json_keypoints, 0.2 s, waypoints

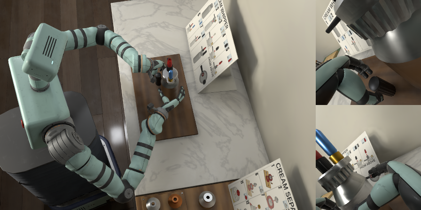R 565 -72 137, 30 95 -9, 95 -31 0, 81, tips 13 -11 103, 17 89 104, 4 90 105. L 553 55 91, 0 0 -100, -90 -44 0, 44, tips 13 -11 105, 20 -67 105, 5 -68 105. Base. Camera 235 -810 1469, 16 45 -88, 92 -38 -3
{"right": {"points": [528.2, -185.5, 147.5, 516.9, -56.3, 136.7, 612.7, -87.1, 136.5], "thumb": [12.7, -10.8, 103.1], "index": [17.5, 88.9, 103.9], "middle": [3.5, 89.6, 105.2]}, "left": {"points": [554.0, 54.7, 211.2, 524.7, 41.3, 91.3, 582.2, 69.2, 91.1], "thumb": [12.9, -11.1, 104.6], "index": [19.8, -67.4, 105.4], "middle": [5.2, -67.8, 105.1]}, "base": [0.0, 0.0, 0.000]}

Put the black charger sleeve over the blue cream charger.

{"right": {"points": [533.2, -166.5, 145.6, 522.9, -37.2, 135.1, 618.5, -68.8, 134.7], "thumb": [12.7, -11.0, 103.5], "index": [17.4, 89.4, 105.0], "middle": [3.4, 89.1, 105.1]}, "left": {"points": [554.1, 55.1, 201.3, 524.9, 41.6, 81.4, 582.6, 69.7, 81.3], "thumb": [13.0, -10.8, 104.6], "index": [19.8, -67.6, 105.4], "middle": [5.1, -68.0, 105.1]}, "base": [0.0, 0.1, 0.000]}
